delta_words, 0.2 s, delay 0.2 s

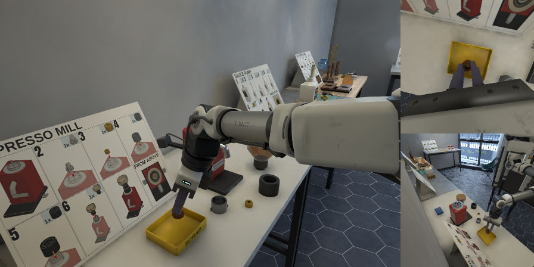R -54 388 504, -33 94 6, 19 1 98, 17. Camera 471, 0 38 93, 100 1 0

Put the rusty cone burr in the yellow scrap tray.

R left 2 down 11 away 1 close 6
